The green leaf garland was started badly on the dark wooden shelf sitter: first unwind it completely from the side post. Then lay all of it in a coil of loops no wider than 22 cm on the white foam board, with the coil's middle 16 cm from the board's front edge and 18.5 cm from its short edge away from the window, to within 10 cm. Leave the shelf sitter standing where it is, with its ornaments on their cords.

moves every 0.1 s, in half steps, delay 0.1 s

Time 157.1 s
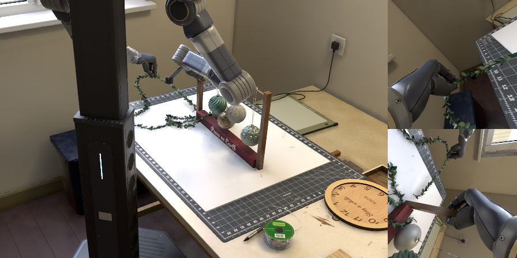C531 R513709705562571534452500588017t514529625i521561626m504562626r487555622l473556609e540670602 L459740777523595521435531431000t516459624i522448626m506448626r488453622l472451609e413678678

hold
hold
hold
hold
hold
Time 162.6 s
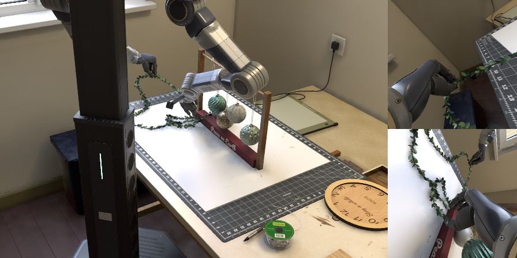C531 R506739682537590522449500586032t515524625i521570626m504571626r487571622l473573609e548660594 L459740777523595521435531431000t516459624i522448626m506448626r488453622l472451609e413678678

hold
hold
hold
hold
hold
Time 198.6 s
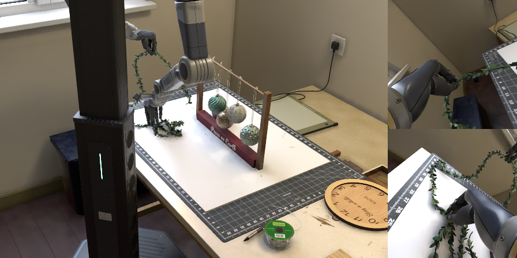C531 R464751685499600500458499591001t514535626i521552626m504550627r487548622l472549610e507656605 L459712777523595521435531431000t516459624i522448626m506448626r488453622l472451609e413649678

hold
hold
hold
hold
hold
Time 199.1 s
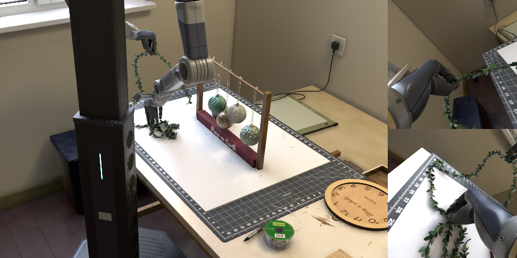C531 R464751684499600500458499591000t514537626i521551626m504550626r487547622l472549610e507656605 L459712777523595521435531431000t516459624i522448626m506448626r488453622l472451609e413649678

hold
hold
hold
hold
hold
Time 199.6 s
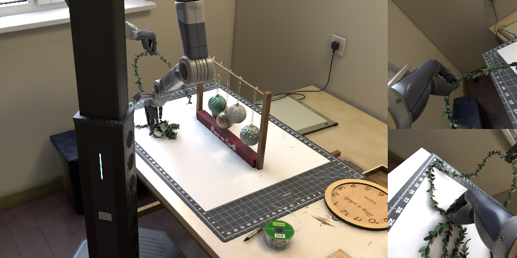C531 R464751684499600500458499591000t514537626i521551626m504550626r487547622l472549610e507656605 L459712777523595521435531431000t516459624i522448626m506448626r488453622l472451609e413649678

hold
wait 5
R501504496
R501502496t502516495i499493497
Rt501515496m500495498
Rt501514496i500494498
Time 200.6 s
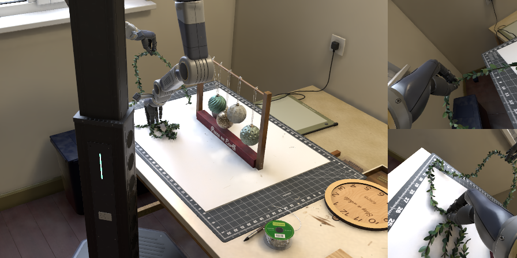C531 R464751684499600500458499591000t514537626i521551626m504551626r487547622l472549610e507656605 L459712777523595521435531431000t516459624i522448626m506448626r488453622l472451609e413649678

Rt501513496m500496498
hold
Rt501512496 L499498497
R503502486498496499500 L491500494498496499500
R505502476498494499500 L482500491496490500500
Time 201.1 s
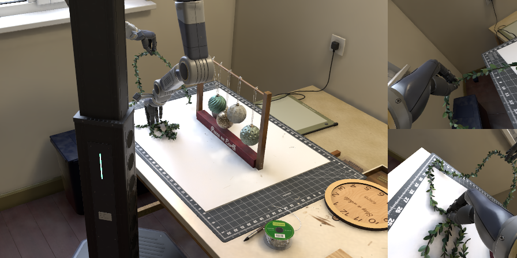C531 R464751685499600500458499591000t515538626i522551626m504550626r487547622l472549610e507656604 L459712777523595521435531431000t516459624i522448626m506448626r488453622l472451609e413649678

R507502466499492497500i499495498 L475500486497484503500
R509502461497490497500 L472500485496480505500
R509502454496486499500 L468502483493474506500
R511502451496484499500t501511497 L464502483491468505500
R513502445496480499500 L459502484491462505500
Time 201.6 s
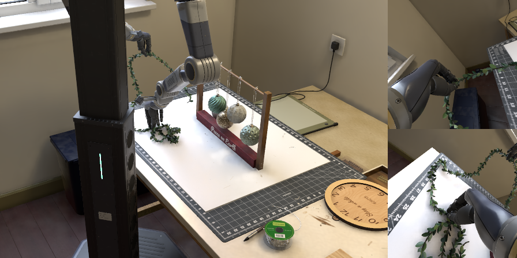C531 R466751677501600498452502588000t515539625i521552626m504551627r487547622l472549610e513654601 L453713775518596520445527421000t516459624i522448626m506448626r488453622l472451609e412653671

R513502441498476499500 L455502482489456506500
R514502437499474497500 L452502481487450506500
R516502433499472497500 L448502479485444505500
R516502431498468499500 L446504479481440503500
R516502431498466499500 L443504480480436501500
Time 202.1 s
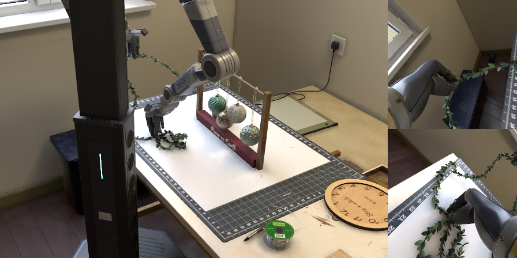C531 R469751662503600497434504575000t515539625i521552626m504551627r487547622l472549610e527649600 L440714770506599514480515403000t516459624i522448626m506448626r488453622l472451609e416655662

R516502431500464500500 L443504480479430498500
R517502429500462500500 L443504480478428496500
R520502433498462499500 L443504480479426494500e538476530
R523502436498462499500 L443504480480426492500e537474538
R527502442500462500500 L446504479481426488500
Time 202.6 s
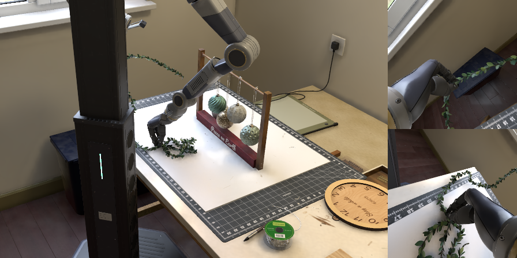C531 R474751644504600498413504549000t515539625i521552626m504551627r487547622l472549610e543642609 L425715764504600498543497410000t515459624i522448626m506448626r488453622l472451609e424651664

R529504449500462500500 L448504479482428484500
R527504453498464499500 L452504481487432484500
R528502455499466497500 L456504481489438485500
R524502460501470498500 L462502483493446486500
R520504467500474500500e505492530 L467500485494454487500
